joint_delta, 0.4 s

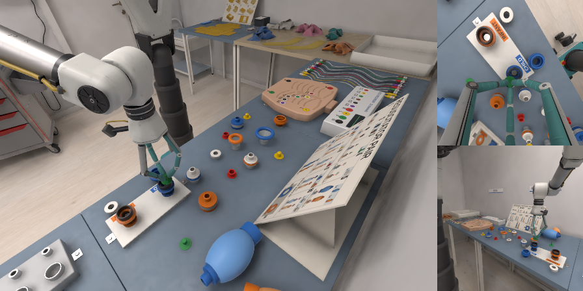R joints 93 70 -119 99 -94 64 100, 447 -370 105, 1 0 -100, -34 94 0, 7, tips 0 -10 199, 8 5 199, -9 6 199. Torso joints 472. Base. Camera 823 -538 540, -52 54 -67, 76 65 -6

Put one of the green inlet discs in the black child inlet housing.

R485513495516486487508493t500509497i488493495m512492495 B500500500
